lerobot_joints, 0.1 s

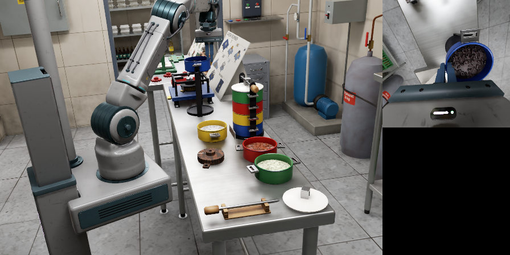R joints -17 39 28 60 -17 85 -19, 581 315 234, 0 0 -100, -86 51 0, 4. Torso joints 525. Base. Camera -201 -1028 568, 41 83 -38, 88 -47 -7
{"j1.pos": -16.6, "j2.pos": 38.6, "j3.pos": 28.1, "j4.pos": 59.9, "j5.pos": -16.9, "j6.pos": 85.1, "j7.pos": -18.9, "grip.pos": 4, "t1.pos": 524.6, "forward.pos": 0.0, "left.pos": 0.0, "turn_left.pos": 0.0}

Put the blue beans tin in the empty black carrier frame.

{"j1.pos": -15.9, "j2.pos": 38.8, "j3.pos": 27.9, "j4.pos": 64.4, "j5.pos": -16.8, "j6.pos": 80.6, "j7.pos": -18.5, "grip.pos": 0, "t1.pos": 524.7, "forward.pos": 0.0, "left.pos": 0.0, "turn_left.pos": 0.0}
